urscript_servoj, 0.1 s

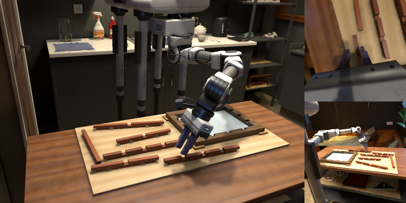R joints -3 97 94 66 64 71 46, 765 -418 67, -13 -43 -90, -96 27 1, 31. Torso joints 607. Base. Camera 1288 -921 544, -74 53 -40, 57 82 3
servoj([-0.0488, 1.6869, 1.6332, 1.1560, 1.1113, 1.2315, 0.7991])
rq_move(184)
set_torso([0.607])
set_base([0.000, 0.000, 0.0000])

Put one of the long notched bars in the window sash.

servoj([-0.1317, 1.6884, 1.6303, 1.2308, 1.1178, 1.2202, 0.8027])
